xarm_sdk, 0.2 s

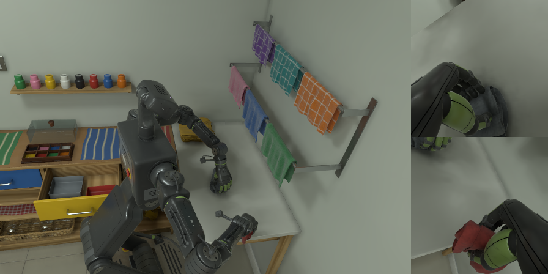R 355 -325 246, 8 4 -100, 84 54 9, 14, tips 14 26 125, 22 54 126, 4 56 126, -13 49 122, -28 50 109. L 402 -9 196, -1 23 -97, -5 97 23, 34, tips 15 -22 124, 21 -71 125, 4 -71 125, -13 -72 122, -28 -73 109. Base. Camera -252 -944 1383, 40 69 -60, 90 -43 10
right.set_servo_cartesian([354.5, -325.5, 245.7, 175.0, 0.2, 123.0])
right.set_gripper_position(124)
right.move_thumb(13.5, 25.7, 124.6)
right.move_index(21.5, 53.9, 126.1)
right.move_middle(3.7, 55.7, 125.6)
right.move_ring(-12.9, 48.9, 122.3)
right.move_little(-27.8, 49.6, 109.2)
left.set_servo_cartesian([402.4, -8.5, 195.7, 166.9, -0.2, -177.0])
left.set_gripper_position(299)
left.move_thumb(15.1, -22.2, 124.1)
left.move_index(21.0, -70.9, 125.2)
left.move_middle(3.9, -71.0, 125.2)
left.move_ring(-12.7, -71.7, 121.9)
left.move_little(-27.6, -73.5, 109.0)
base.move(0.0, 0.0, 0.0)

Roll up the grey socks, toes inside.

right.set_servo_cartesian([354.6, -325.6, 245.7, 175.0, 0.2, 123.0])
right.set_gripper_position(2)
right.move_thumb(14.9, 29.7, 123.7)
right.move_index(21.1, 52.0, 125.5)
right.move_middle(3.8, 54.2, 124.9)
right.move_ring(-12.4, 48.5, 121.2)
right.move_little(-27.6, 50.5, 109.2)
left.set_servo_cartesian([402.3, -8.4, 193.7, 166.9, -0.2, -177.0])
left.move_thumb(15.1, -22.2, 125.1)
left.move_index(21.0, -71.0, 125.2)
left.move_middle(4.0, -70.2, 125.1)
left.move_little(-27.6, -73.7, 109.0)
base.move(-0.1, -0.1, 0.0)
